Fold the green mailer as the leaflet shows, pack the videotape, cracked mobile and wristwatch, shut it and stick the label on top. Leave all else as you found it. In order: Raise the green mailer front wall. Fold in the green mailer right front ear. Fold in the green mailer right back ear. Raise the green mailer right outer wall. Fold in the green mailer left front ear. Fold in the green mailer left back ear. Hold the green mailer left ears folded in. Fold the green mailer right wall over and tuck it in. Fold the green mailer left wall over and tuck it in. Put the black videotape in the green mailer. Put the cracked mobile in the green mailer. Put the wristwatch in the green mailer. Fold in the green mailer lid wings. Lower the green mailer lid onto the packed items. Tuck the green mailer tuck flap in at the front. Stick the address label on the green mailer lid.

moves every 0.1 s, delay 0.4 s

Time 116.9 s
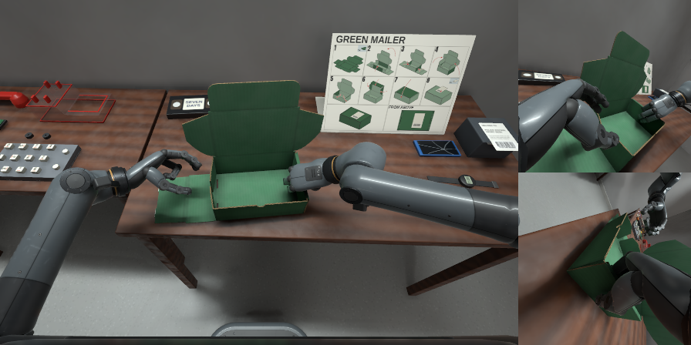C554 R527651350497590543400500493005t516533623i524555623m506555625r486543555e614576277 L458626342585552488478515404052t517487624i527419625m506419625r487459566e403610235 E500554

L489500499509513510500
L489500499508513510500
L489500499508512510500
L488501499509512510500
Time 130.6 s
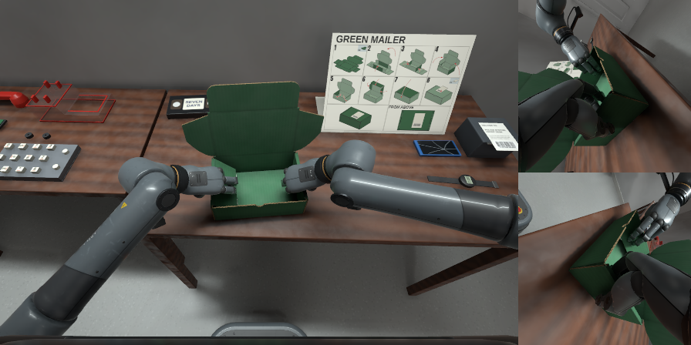C554 R527652350508590544401512493005t517533623i524555623m506554624r486543556e612577280 L471646345502591542401509487042t516469625i528408625m506414625r487459567e405612247 E500554

L500500500500501500500t506455478i498520499m500518496e502501499
Rm500497499 L501500500t507461479r500500497
Rm500498500 L503500500t508464481i499512498m500514497r500500497
Rm500499500 L503500500t508467482r500500497
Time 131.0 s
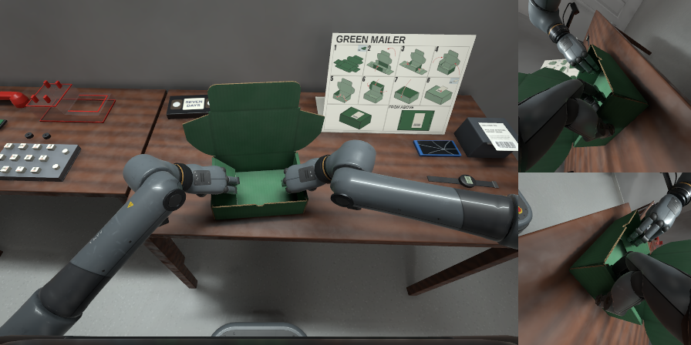C554 R527652350508590544401512493005t517533623i524555623m506553624r486543556e612577280 L472646345498591542401504487037t516468624i527412625m506418624r487459566e406612249 E500554

L502500500m500514496r500500497
L501501500r500500497
L501501500t508468482
Rm500498499 L500501500r500499498
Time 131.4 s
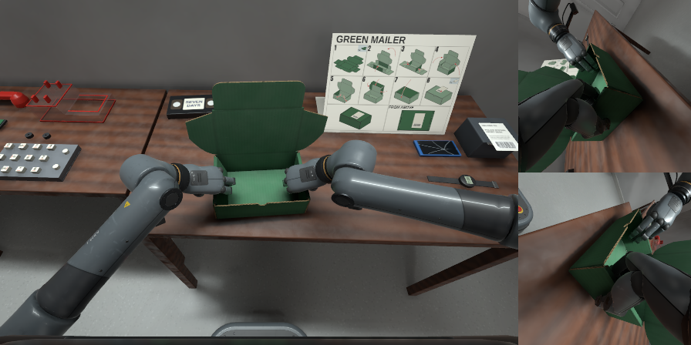C554 R528652350509590543401513493006t517531623i524554623m506552624r486543556e612577280 L470646345498591542401504488016t515457622i526423625m506425623r487459562e406612248 E500554

L499501500
L500501500500500499500
R499506498 L500501500500500498500t508470483i499512498m500516495r500499499
R498506498 L499501500500500495500
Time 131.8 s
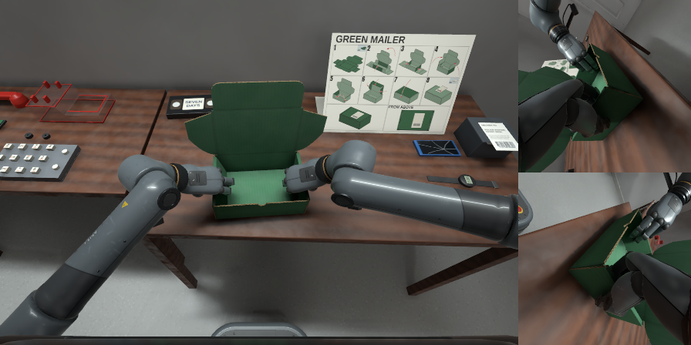C554 R527652350508590543401513493006t517531623i524554623m506553624r486543556e612577280 L469646345498591542401504488016t515456622i526423625m506425623r487459559e405612248 E500554

L499501500500499493500
L499500500501499492500
L499500501501500492500
L499500501501500492500t508472485
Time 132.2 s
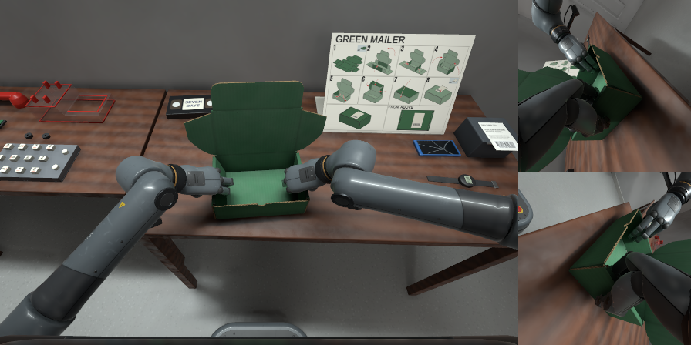C554 R527652350508590543401513493006t517532623i524554623m506553624r486543556e612577280 L469646345500591542401505488015t515455621i526422625m506424623r487458557e404612247 E500554

L499499501501500492500
R499506498m500498500 L500499501
hold
hold
